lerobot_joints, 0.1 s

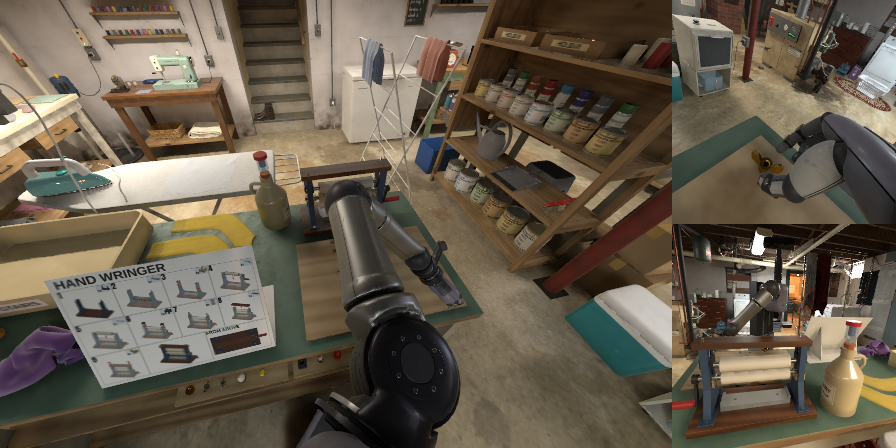R joints 100 41 -50 106 7 -20 152, -15 -536 35, -23 -44 -87, -89 46 0, 17, tips 13 18 104, 13 59 105, 5 36 62, -8 34 55. Torso joints 828. Base. Head -56 46. Camera 96 -70 682, 39 -58 -72, -83 -56 0
{"j1.pos": 99.9, "j2.pos": 40.9, "j3.pos": -50.0, "j4.pos": 105.9, "j5.pos": 6.9, "j6.pos": -19.5, "j7.pos": 152.4, "grip.pos": 21, "thumb_x.pos": 12.7, "thumb_y.pos": 17.9, "thumb_z.pos": 104.0, "index_x.pos": 13.0, "index_y.pos": 59.3, "index_z.pos": 105.0, "middle_x.pos": 5.2, "middle_y.pos": 36.3, "middle_z.pos": 61.6, "ring_x.pos": -8.3, "ring_y.pos": 33.8, "ring_z.pos": 55.1, "t1.pos": 828.0, "forward.pos": 0.0, "left.pos": 0.0, "turn_left.pos": 0.0, "pan.pos": -55.8, "tilt.pos": 45.6}

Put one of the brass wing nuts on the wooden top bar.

{"j1.pos": 96.5, "j2.pos": 41.6, "j3.pos": -48.3, "j4.pos": 103.4, "j5.pos": 10.6, "j6.pos": -19.9, "j7.pos": 149.9, "grip.pos": 14, "thumb_x.pos": 12.7, "thumb_y.pos": 21.2, "thumb_z.pos": 103.5, "index_x.pos": 13.0, "index_y.pos": 56.2, "index_z.pos": 104.6, "middle_x.pos": 5.1, "middle_y.pos": 36.3, "middle_z.pos": 61.4, "ring_x.pos": -8.3, "ring_y.pos": 33.8, "ring_z.pos": 54.9, "t1.pos": 828.2, "forward.pos": 0.1, "left.pos": 0.1, "turn_left.pos": 0.0, "pan.pos": -55.7, "tilt.pos": 45.6}
